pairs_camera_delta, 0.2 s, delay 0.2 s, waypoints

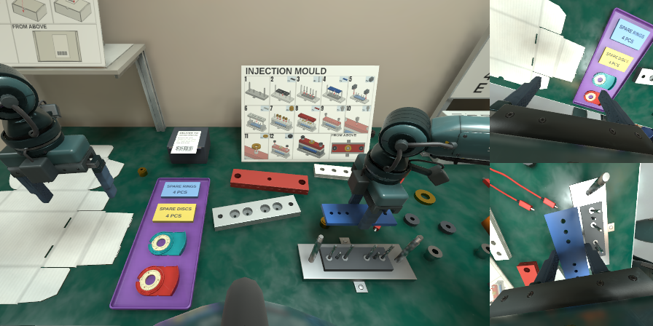R 246 106 496, 1 73 68, 0 68 -73, 50. L -322 58 447, -1 73 68, 99 -7 8, 110. Base. Head 0 43. Camera 527, 0 -73 -68

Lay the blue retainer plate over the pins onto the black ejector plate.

R: position x=-3 y=+22 z=-24 rotation rx=-0.2 ry=+0.1 rz=+0.0 grip=-10 | L: position x=+0 y=-1 z=+0 | base forward=+0 left=+0 turn_left=+0.0
